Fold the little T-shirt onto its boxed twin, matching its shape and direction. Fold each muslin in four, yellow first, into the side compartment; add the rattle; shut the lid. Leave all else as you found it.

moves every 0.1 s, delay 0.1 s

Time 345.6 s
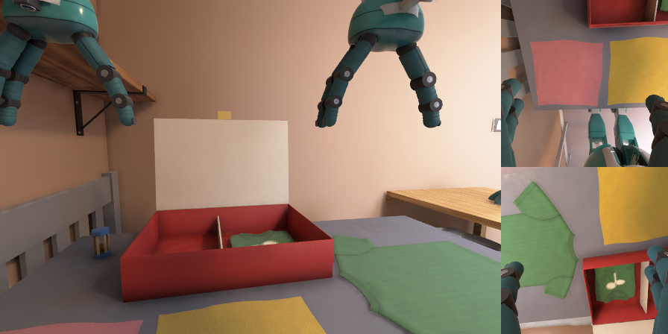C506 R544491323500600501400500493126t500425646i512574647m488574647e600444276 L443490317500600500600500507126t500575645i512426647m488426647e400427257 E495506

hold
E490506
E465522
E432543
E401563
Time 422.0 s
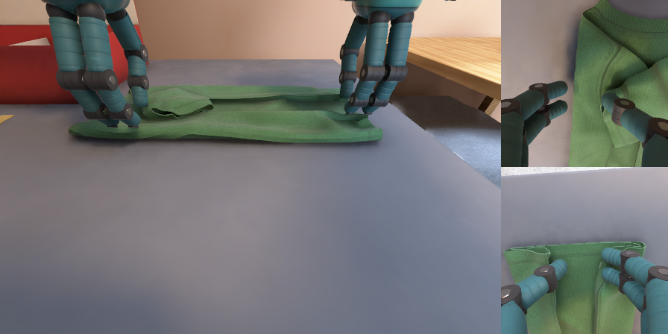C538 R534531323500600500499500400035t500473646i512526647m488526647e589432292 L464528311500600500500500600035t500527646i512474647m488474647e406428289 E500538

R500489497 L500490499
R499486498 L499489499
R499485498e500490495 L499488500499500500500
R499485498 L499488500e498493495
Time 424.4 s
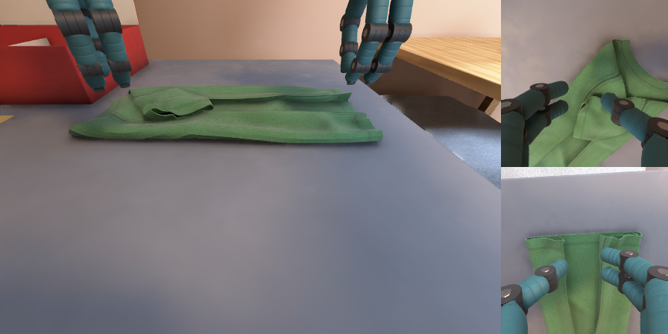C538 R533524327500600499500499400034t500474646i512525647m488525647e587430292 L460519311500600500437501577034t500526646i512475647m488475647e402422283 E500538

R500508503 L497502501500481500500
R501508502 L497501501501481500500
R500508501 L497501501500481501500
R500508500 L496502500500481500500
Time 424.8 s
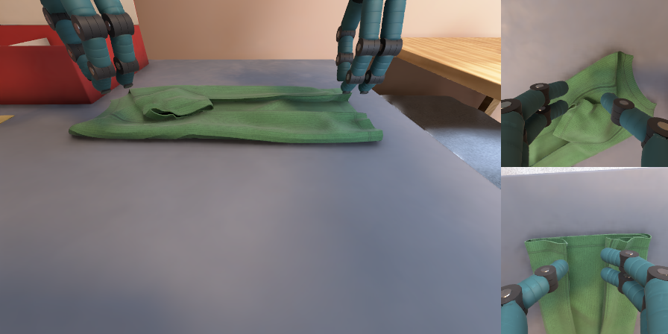C538 R533527328500600500500500400034t500474646i512525647m488525647e587432293 L458519311500600500417500556034t500526646i512475647m488475647e402422283 E500538

R500508500 L497502500500481500500e496504500
R500508500 L497502501500481500500e493509501
R499508500 L497502501500482500500
R500507500 L497502501500483500500
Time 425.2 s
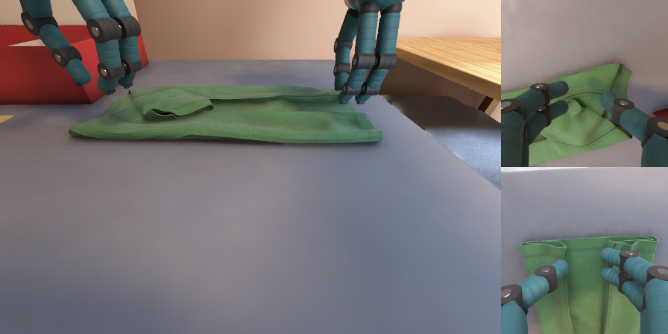C538 R533531328500600500500500400034t500474646i512525647m488525647e586434294 L457520311500600500405500531034t500526646i512475647m488475647e400424283 E500538

R500506500 L498501500500484500500
R500506500 L498501500500484500500
R500506500 L497501500500485500500
R500505500 L497501501500486500500
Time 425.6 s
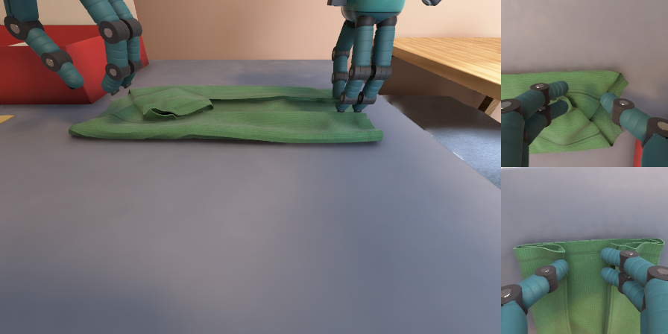C538 R533533328500600500500500400034t500474646i512525647m488525647e586435295 L456521311500600500400500508034t500526646i512475647m488475647e400423282 E500538

L498501500500491500500
hold
L500500500
hold
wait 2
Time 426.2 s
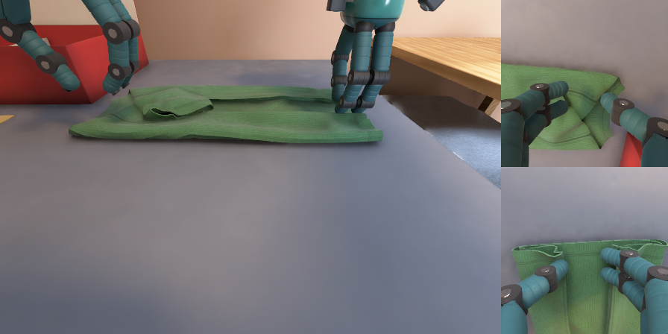C538 R533534328500600500500500400034t500474646i512525647m488525647e586435295 L456521312500600500400500500034t500526646i512475647m488475647e400423282 E500538

R500501500
R500502500
R500502500
hold
R500501500
R500502500
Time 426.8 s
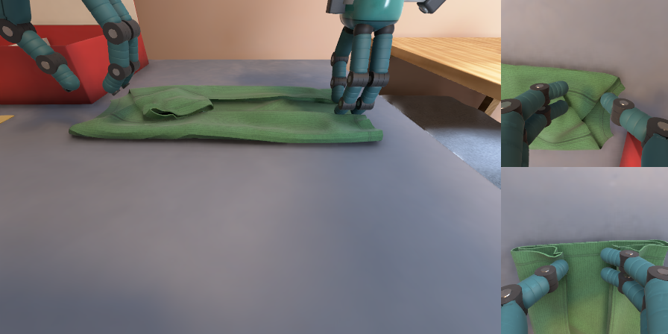C538 R533534328500600500500500400034t500474646i512525647m488525647e586436295 L456521312500600500400500500034t500526646i512475647m488475647e400423282 E500538

hold
R501502500
R503501500
R504501500
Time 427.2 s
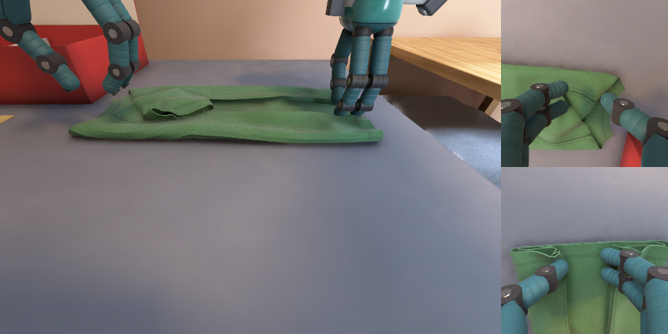C538 R533535328500600500500500400034t500474646i512525647m488525647e586436295 L455521311500600500400500500034t500526646i512475647m488475647e400423282 E500538

R505502500t500499500
R506501500
R506501500
R506501500
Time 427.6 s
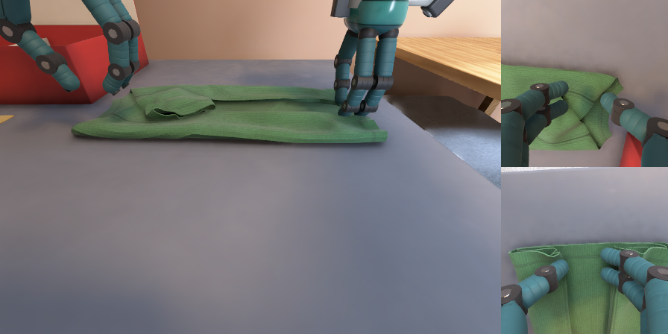C538 R536535328500600500500500400034t500474645i512525647m488525647e587436294 L456521312500600500400500500034t500526646i512475647m488475647e400423282 E500538

R506501500
R507501500
R507501500
R506501500
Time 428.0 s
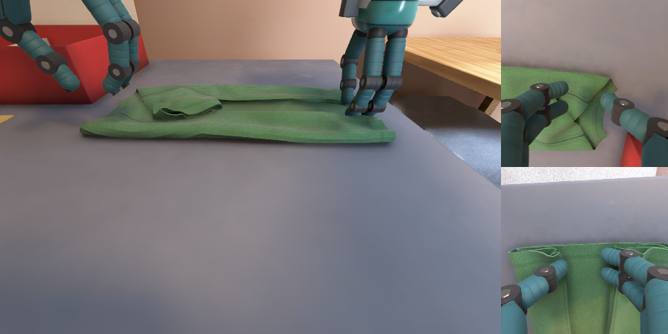C538 R538535328500600500500500400034t500474645i512525647m488525647e589436293 L456521311500600500400500500034t500526646i512475647m488475647e400423282 E500538

R505502500
R504501500
R503501500
R502501500
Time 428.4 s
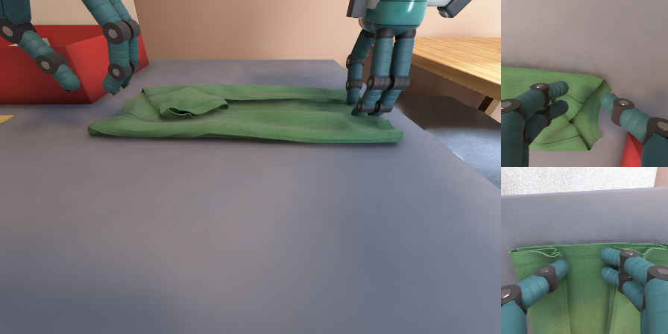C538 R540535328500600500500500400034t500474645i512525647m488525647e591436293 L455521312500600500400500500034t500526646i512475647m488475647e400423282 E500538

hold
hold
hold
R499492502500497500500
R497482503500493500500 L500501501
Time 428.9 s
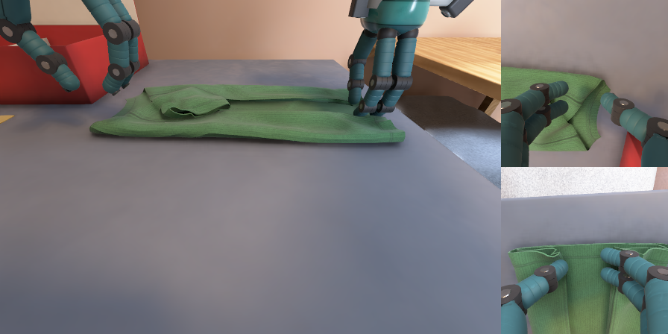C538 R540534328500600500502500400034t500474645i512525647m488525647e591436292 L456521312500600500400500500034t500526646i512475647m488475647e400423282 E500538

R495476504500491500500 L500501501501500500500
R494476503500491500500 L500502500
R493481505500490500500 L499502500
R491486506500489500500 L499502500
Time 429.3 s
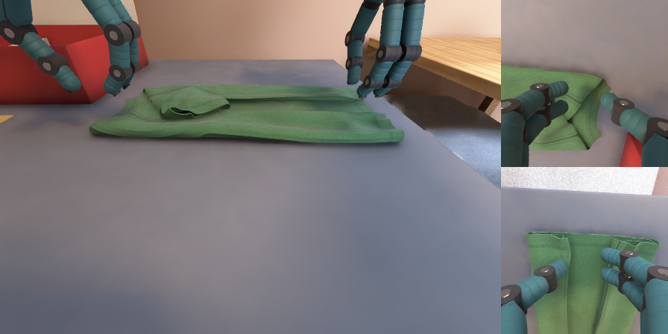C538 R538526330500600500514500401034t500474645i512525647m488525647e591432291 L455522312500600501400500500034t500526646i512475647m488475647e400423282 E500538

R488492506500488500500 L500502501501500500500
R486494507501487500500 L500502501
R484496508501487500500 L500503500
R482496510501487500500 L499503500
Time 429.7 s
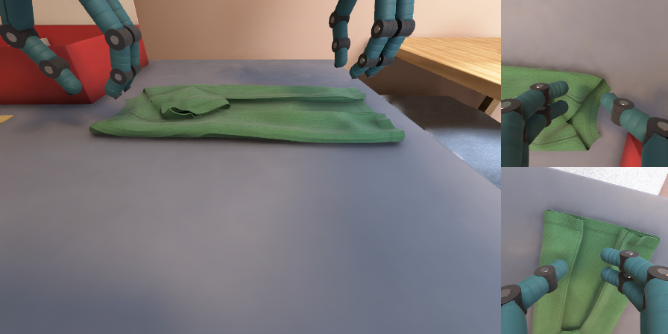C538 R533522333500600501531501405034t500474645i512525647m488525647e587433293 L455522312500600502400500500034t500526646i512475647m488475647e400424283 E500538

R479496511501485500500 L499503501501500500500
R477496511501485500500 L499502501
R474497512501485500500 L499502500
R473497513501484499500e473503509 L499503501501500500500
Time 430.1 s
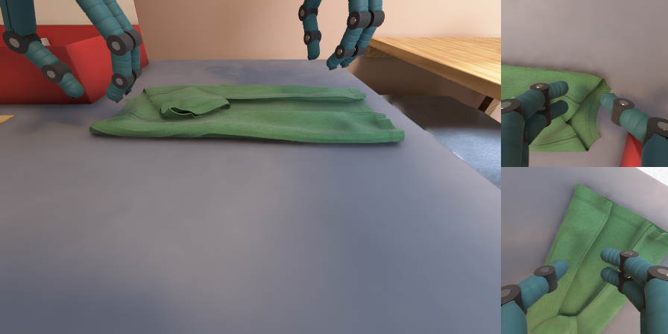C538 R522520338500600502554502416034t500474645i512525647m488525647e578435297 L455524312500600503400500500034t500526646i512475647m488475647e400424283 E500538

R471497512501483499500 L499503501
R469497512501483500500 L500503501501500500500
R468500511501484500500 L500503501
R467499510501484500500 L500503501501500500500
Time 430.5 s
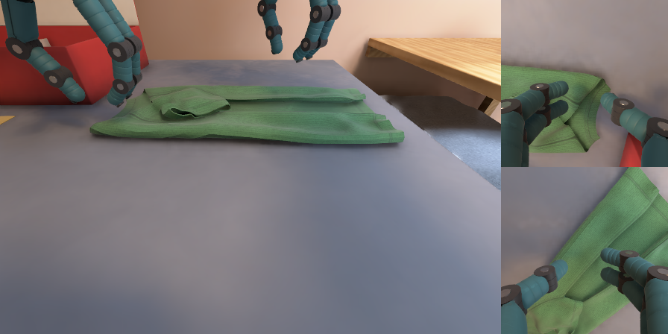C539 R511516344501600503570502429034t500474645i512525647m488525647e566434301 L455521314500600504400500501034t500526646i512475647m488475647e400421285 E500538

R467499507501483500500 L499503501
R467500505501483500500 L499503500501501500500
R466501504501484500500 L499502501
R466501502502484500500 L499502501501500500500
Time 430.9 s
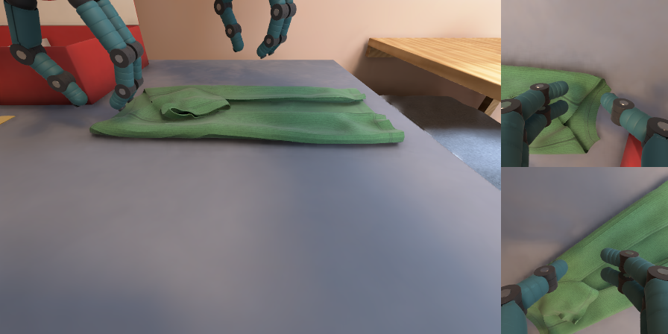C539 R497515347501600504586502449034t500473645i512525647m488525647e553439303 L455522314500600505400500501034t500526646i512475647m488475647e400421285 E500538

R465501500502484500500 L499503501
R464502499501485499500 L500503500501500500500
R465504498501486499500 L500503501
R465504497501486500500 L499502501501500500500
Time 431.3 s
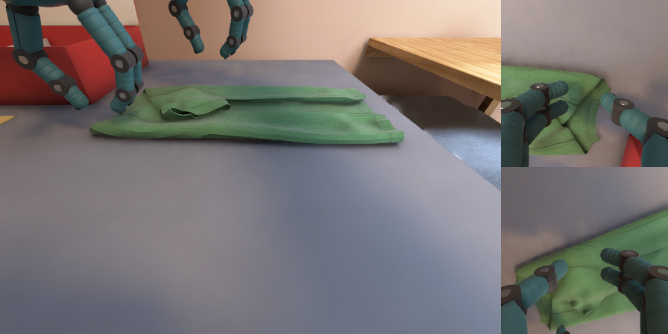C538 R481520346501600506596501470034t500473645i512525647m488525647e539447301 L454527313500600507400500500034t500526646i512475647m488475647e400426284 E500538

R467505497501486500500 L499502501
R469506497501487499500 L500502501
R472506497501488499500 L500502500
R475506497501489500500 L499502500501500500500
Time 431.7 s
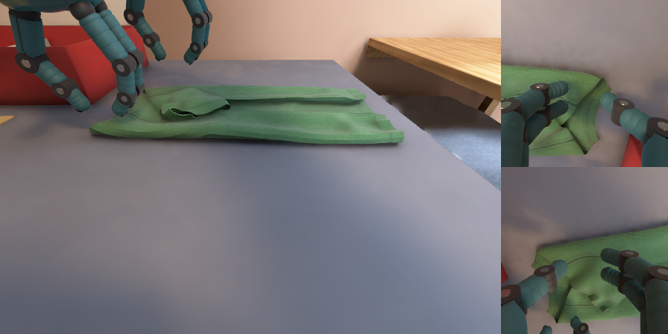C538 R467522345501600507600500490034t500473645i512525647m488525647e525453298 L454528314500600507400500500034t500526646i512475647m488475647e400426284 E500538

R478508497501492500500 L499502500
R480512498501496500500
R482516498 L500501501
R485517498 L500502501
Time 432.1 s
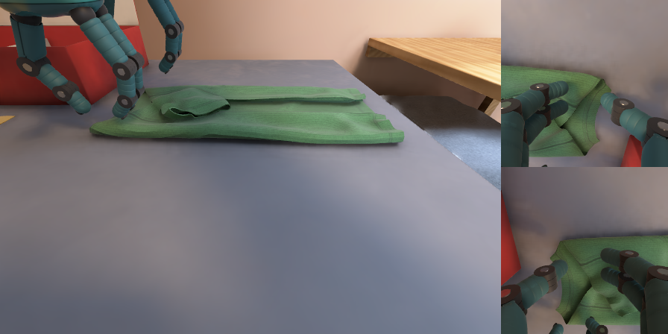C538 R458526344500600508600500500034t500473645i512525647m488525647e514460293 L454529314500600508400500500034t500526646i512475647m488475647e400426284 E500538

R492511499
L500500500
R500500501
hold
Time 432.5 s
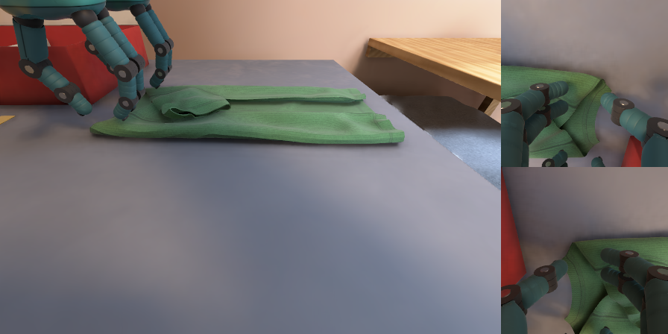C538 R455530344500600508600500500034t500473645i512525647m488525647e511463291 L454529314500600508400500500034t500526646i512475647m488475647e400426284 E500538

hold
R499502500 L499502500
R499505501 L498505499501500500500
R499507501 L498507499e495508501
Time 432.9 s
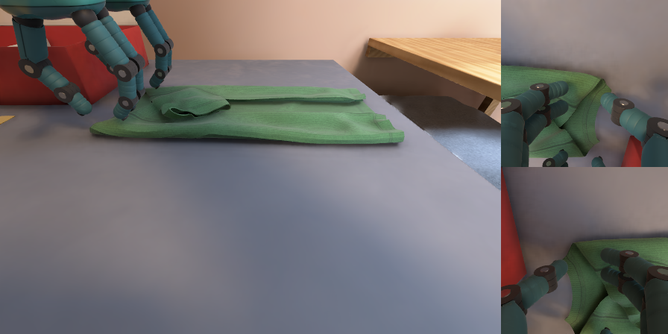C538 R455530344500600508600500500034t500473645i512525647m488525647e510464290 L453530314500600509400500500034t500526646i512475647m488475647e400427284 E500538

R500507501 L497508499e493511501
R499507501 L497508499
R499505501 L498505499
R500504500 L499503499
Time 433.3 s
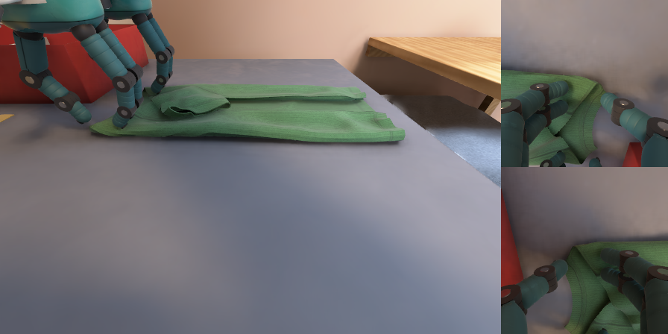C538 R454533345500600508600500500034t500473645i512525647m488525647e508466289 L452532314500600509400500500034t500526646i512475647m488475647e398430285 E500538

hold
R500500500
hold
hold
hold
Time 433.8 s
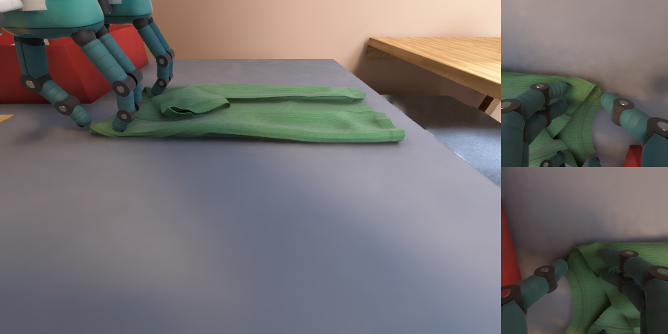C538 R454533344500600509600500500034t500473645i512525647m488525647e508466289 L452533314500600509400500500034t500526646i512475647m488475647e398430285 E500538

R500501500 L500501500
R500502500 L500502500i500499500
R500503500 L500503500
R500504501 L500503500
R500504501 L500503501
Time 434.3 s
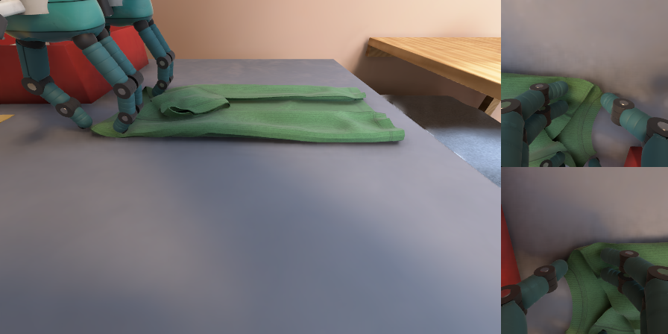C538 R454534345500600509600500500034t500473645i512525647m488524646e508467288 L452534314500600509400500500034t500526646i512475646m488475647e398430285 E500538

R500504500 L500504501
Rm500501500
Ri500501500 Li500499501
Lm500499500
Li500498502
R499504500m500502501
Lm500498500
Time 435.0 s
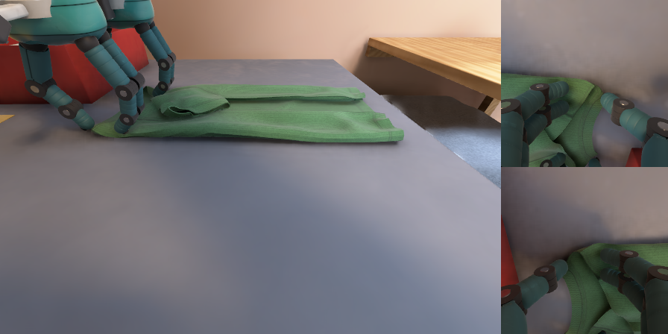C538 R454535345500600509600500500034t500473645i512524646m488524646e507468288 L452534314501600509400500500033t500526646i512476646m488476646e398431286 E500538

Rt500502500i500499500m500501501 L500503500t500497499i500500501m500501500
R500503500t500509498i500494499m500495500 Lt500492498i500504499m500505499
R501503501t500502499i500499500m500500501 L501503500t500485495i500509497m500511497
R502503501t500510497i500493498m500493499 L502503500t500479492i500515495m500516495
R501503500t500516494i500487496m500487496 Lt500481492i500516495m500516495
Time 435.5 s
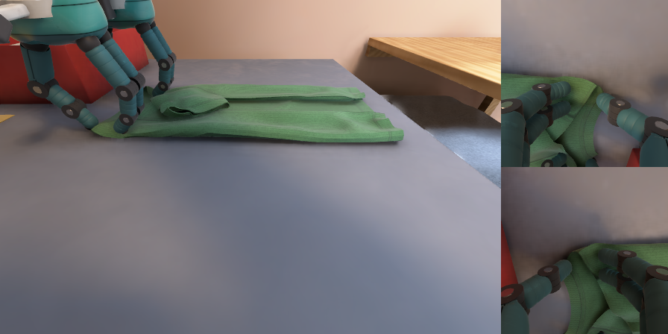C538 R455535345501600509600499500026t500478644i512522646m488522646e509467289 L453534314500600509400500500017t500516643i512481644m488482645e399431286 E500538

R501503500t500521492i500483495m500484495 L501501501t500488496i500512497m500511497
R502503500t500516493i500486496m500486496 L502501501t500495499i500507499m500507499
Rt500510497i500490498m500490498 L503502500t500500502i500503501m500503501
R502501500i500493499m500493499 L502503500i500502501
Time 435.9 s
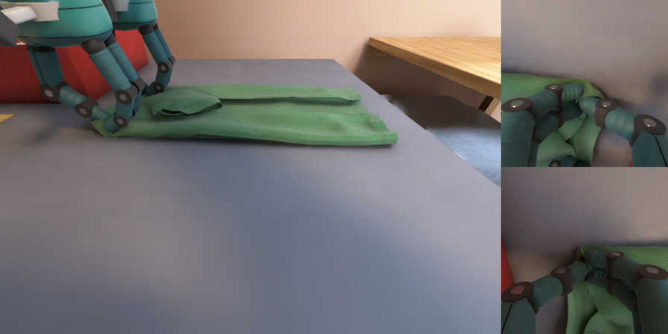C538 R456536345500600508600500500000t500496638i512508642m488508642e511466291 L454535314500600509400500500000t500504639i512492642m488492643e400431287 E500538

R502502500t500503500i500495499m500496500 L502504500t500501502i500500501m500501500
R502503501t500504500i500495499m500496500 L502504500t500499501i500501501m500502500
R502503501t500502500i500496499m500498500 L503503500t500500501i500500501
R503503501t500505499i500495499m500497500 L503503500t500494498i500503500m500505499
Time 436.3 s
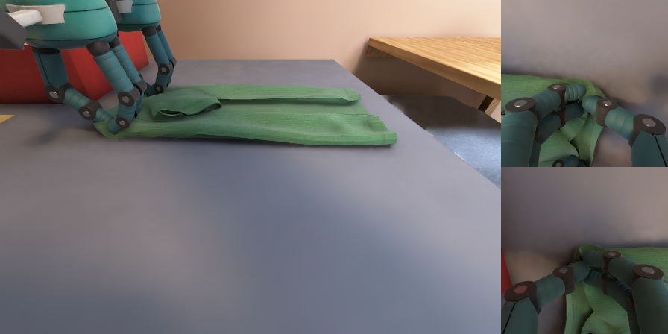C538 R457536345500600509600500500000t500496640i512507643m488505642e513466292 L455535314500600510400500500000t500506641i512494642m488493643e401431287 E500538

R503504501 L503503500t500492497i500504499m500506498
R503503501t500510496i500491497m500493498 Lt500488494i500508497m500509496
R503503501 L502503500t500486494i500509497m500510496
R504504500t500512494i500489496m500492497 L503503500t500486493
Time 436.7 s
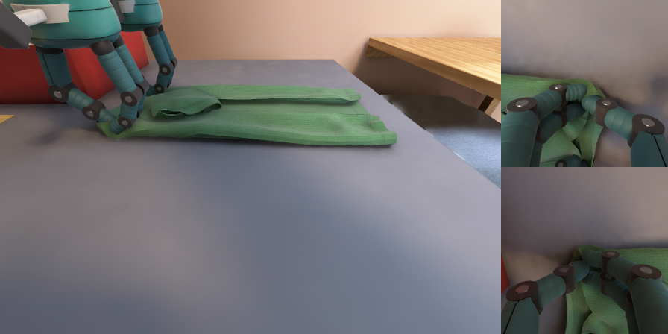C538 R457536345500600509600500500000t500496641i512506644m488503643e514465293 L455535314500600509400500500000t500506641i512495643m488494644e401431288 E500538

Rt500513493i500488495m500492497 L503503500m500511495
R503503501500501500500 Lt500486493i500510496
Rt500513493i500488495m500493497 L502503500
Rt500513493
